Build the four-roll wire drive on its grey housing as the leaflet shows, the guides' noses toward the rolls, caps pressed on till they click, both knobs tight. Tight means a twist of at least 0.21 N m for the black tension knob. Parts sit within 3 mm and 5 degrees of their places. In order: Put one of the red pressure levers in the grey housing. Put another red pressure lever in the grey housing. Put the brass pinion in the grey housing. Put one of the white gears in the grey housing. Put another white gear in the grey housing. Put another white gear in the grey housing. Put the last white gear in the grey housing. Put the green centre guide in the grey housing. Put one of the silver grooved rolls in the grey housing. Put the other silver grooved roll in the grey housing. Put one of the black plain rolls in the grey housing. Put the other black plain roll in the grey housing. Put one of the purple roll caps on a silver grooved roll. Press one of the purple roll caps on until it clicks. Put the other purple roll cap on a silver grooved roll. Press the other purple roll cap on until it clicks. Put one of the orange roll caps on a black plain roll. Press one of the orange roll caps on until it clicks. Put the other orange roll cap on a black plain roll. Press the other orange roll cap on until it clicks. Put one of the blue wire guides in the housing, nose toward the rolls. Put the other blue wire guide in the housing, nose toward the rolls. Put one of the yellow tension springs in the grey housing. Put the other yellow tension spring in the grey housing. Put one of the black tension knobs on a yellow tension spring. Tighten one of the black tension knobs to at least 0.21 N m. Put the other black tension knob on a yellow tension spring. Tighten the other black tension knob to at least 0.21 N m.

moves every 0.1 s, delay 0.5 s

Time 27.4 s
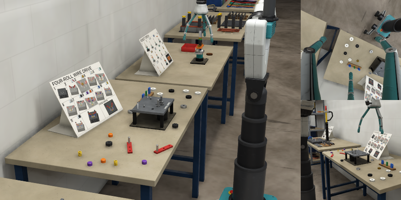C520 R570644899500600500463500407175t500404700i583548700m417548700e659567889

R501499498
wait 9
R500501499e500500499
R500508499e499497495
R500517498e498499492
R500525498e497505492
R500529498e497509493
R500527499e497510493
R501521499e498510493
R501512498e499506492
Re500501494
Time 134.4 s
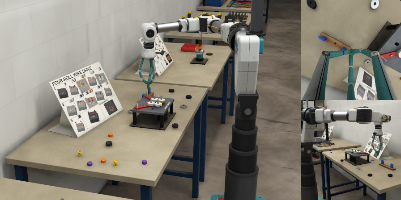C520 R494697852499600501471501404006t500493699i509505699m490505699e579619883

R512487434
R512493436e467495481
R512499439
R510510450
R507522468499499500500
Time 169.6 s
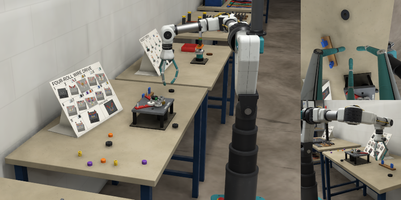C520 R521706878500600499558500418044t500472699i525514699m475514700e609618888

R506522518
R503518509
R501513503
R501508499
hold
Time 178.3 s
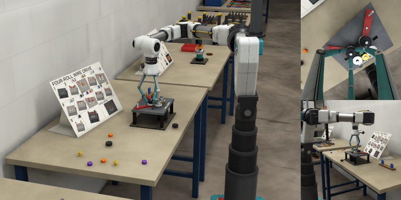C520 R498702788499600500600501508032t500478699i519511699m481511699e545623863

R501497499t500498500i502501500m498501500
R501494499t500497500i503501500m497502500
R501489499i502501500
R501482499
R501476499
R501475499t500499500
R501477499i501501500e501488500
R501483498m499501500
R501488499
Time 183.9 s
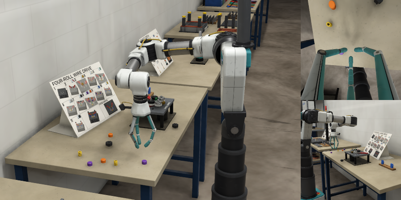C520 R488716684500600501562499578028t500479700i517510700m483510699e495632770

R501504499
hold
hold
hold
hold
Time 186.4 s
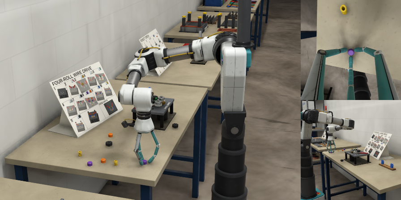C520 R491728674500600500553500585028t500479700i518510700m482510699e494639761

Rt500512495i484491493m515491494
hold
R500496500t500510497
R501489501i486491494
R502482508500502500500m515492494
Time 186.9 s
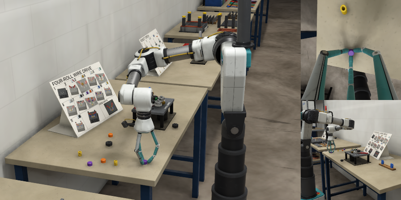C520 R491728674500600500552500585019t500485700i514508700m486509700e494639761

R504477520500505500500
R507476534500509500500
R509477548500512500500
R510480556500513500500
R510481560501513499500e525486560
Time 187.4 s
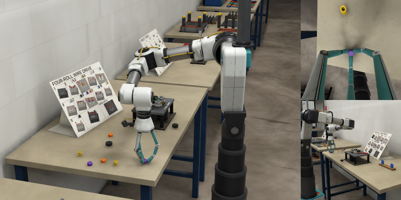C520 R491727674500600500552500585016t500487699i513508699m486508699e494639762

R511483560501513499500i485493495e529485559
R510483560501513499500e534485558
R510484560501513500500e539486557
R511484560501513500500
R511484560501514499500t500506498i489494496m510495496
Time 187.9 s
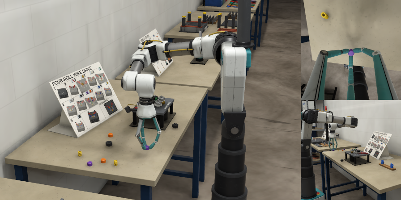C520 R494717690499600499564501577016t500487699i513507699m487508699e498633779

R511483560501514499500
R510483560501513499500m511495496
R511483560501513500500
R511483560500513500500
R510483560500513500500
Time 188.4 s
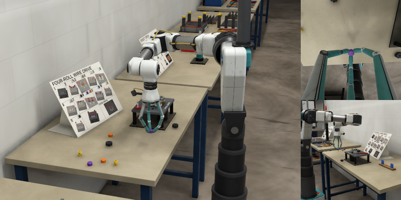C520 R498710718499600499578501562016t500487699i513508700m486508699e514626805

R510483560501513500500
R510484560501514499500
R511484560501514499500
R511483560501513500500
R510484558501513500500
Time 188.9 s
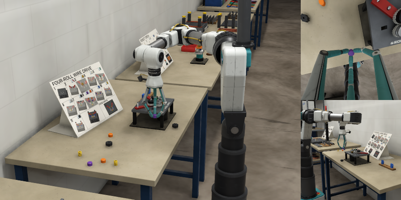C520 R503703746500600499590500545017t500486699i513508700m486508699e541622826

R510485555501512500500
R508488549501511500500
R507492543501509500500
R506498533500506500500
R505504522
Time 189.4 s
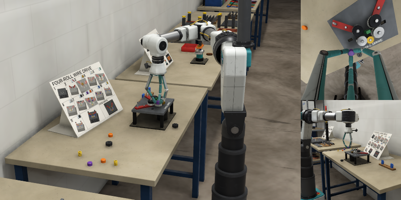C520 R507696774500600499597500525017t500486699i513508700m486508699e571619836

R503507511501501500500
R502507504i488495496
R500505500
hold
hold
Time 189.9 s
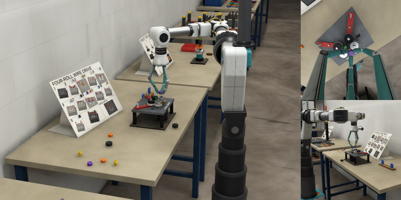C520 R511691796500600499600500509017t500486699i513508700m486508699e589618837

R501499498
hold
hold
R501499499
hold
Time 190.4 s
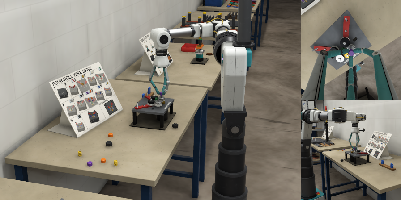C520 R511694800500600500600500508017t500487699i513508700m486508699e591618837

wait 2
R500499499
R500501499
R500502499
R501504499
R501504498
R501504498
R501504498
R501503499
R501502499
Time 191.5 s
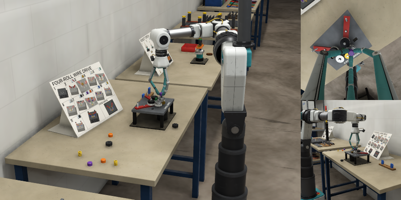C520 R511695800500600500600500508017t500487699i513508700m486508699e591618837

hold
hold
R501499499t500504499i491496496m509496497
R501498499t500501500i497499499m503499499
R501499499t500499500i501500500m499500500
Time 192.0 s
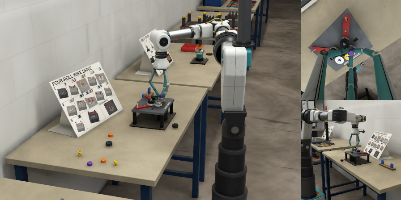C520 R511698800500600500600500508017t500487699i513508700m486508699e591618837

Rt500499500i501501500m499501500
Rt500498500i501501500m499501500
R501498499t500498500i502501500m498501500
R501494499t500494500i505503500m496503500
R501490499i504502500m497502500
R501489498t500496500
R502490498
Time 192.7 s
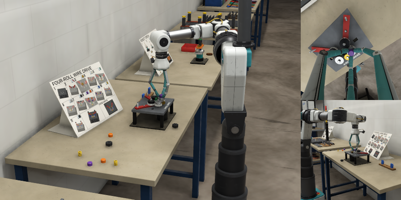C520 R511698800500600500600500508021t500485699i514509699m485509699e591618837

R502493498
hold
R501498499
hold
hold
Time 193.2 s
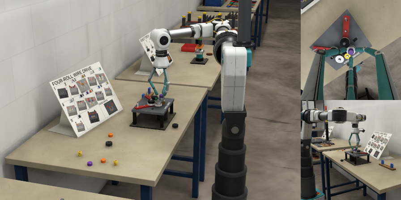C520 R511695800500600500600500508031t500478699i519511699m481511699e591618837

Rt500506500i495497500m504497500
R501500499t500511500i491494500m509494500
Rt500512500i490494500m510494500
R501501499t500503499i496497499m504498499
Rt500507498i491495497m509495497
R500500498t500501500i499500500m500500501
R500503498t500504499i496498499m504498499
